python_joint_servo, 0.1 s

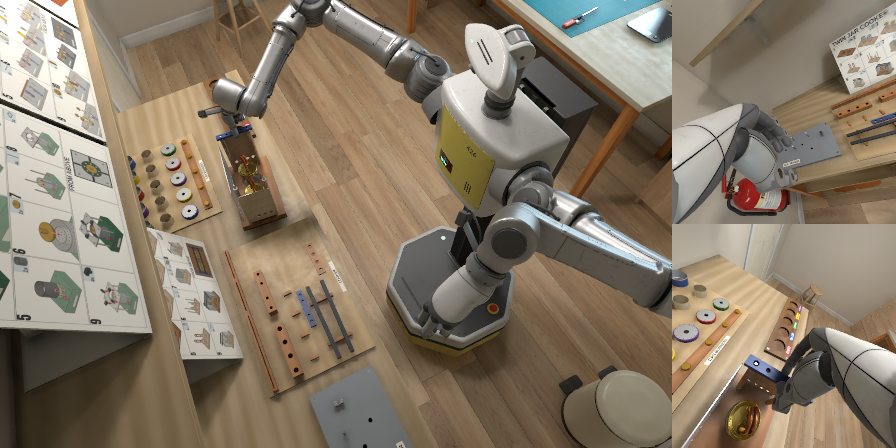R joints 103 80 -113 105 84 -86 139, 624 -501 1055, 7 13 -99, -11 -98 -14, 3, tips 18 38 122, 19 66 123, 7 48 68, -11 47 60. L joints 47 115 -8 144 99 -82 75, 426 361 1255, 0 0 -100, -96 -26 0, 35, tips 14 -25 134, 26 -77 136, 7 -77 135, -11 -43 71. Torso joints 726. Base. Camera 659 554 2061, -15 -50 -85, -90 42 -8
right.servo_j([1.806, 1.391, -1.977, 1.825, 1.468, -1.497, 2.434])
right.gripper.move(0.003)
right.move_thumb(0.018, 0.038, 0.122)
right.move_index(0.019, 0.066, 0.123)
right.move_middle(0.007, 0.048, 0.068)
right.move_ring(-0.011, 0.047, 0.060)
left.servo_j([0.812, 2.002, -0.140, 2.516, 1.736, -1.425, 1.308])
left.gripper.move(0.035)
left.move_thumb(0.014, -0.025, 0.134)
left.move_index(0.026, -0.077, 0.136)
left.move_middle(0.007, -0.077, 0.135)
left.move_ring(-0.011, -0.043, 0.071)
torso.move(0.726)
base.move(0.000, 0.000, 0.000)

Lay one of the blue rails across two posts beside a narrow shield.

right.servo_j([1.789, 1.390, -1.979, 1.832, 1.450, -1.480, 2.451])
right.gripper.move(0.000)
right.move_thumb(0.024, 0.062, 0.110)
right.move_index(0.023, 0.044, 0.111)
right.move_ring(-0.011, 0.046, 0.060)
left.servo_j([0.813, 2.005, -0.142, 2.516, 1.737, -1.422, 1.307])
left.move_index(0.026, -0.076, 0.136)
